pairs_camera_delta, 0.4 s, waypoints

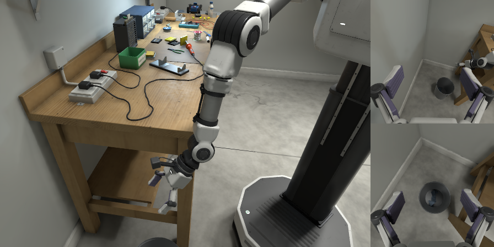R -91 230 731, -62 74 25, -38 -56 73, 96. L 307 120 295, -96 24 16, -5 -69 72, 96. Camera 1351, 3 -80 -59

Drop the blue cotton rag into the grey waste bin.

R: position x=+18 y=-46 z=-31 rotation rx=+2.1 ry=+0.6 rz=+0.5 | L: position x=+1 y=+0 z=+0 rotation rx=-0.1 ry=+0.0 rz=+0.0
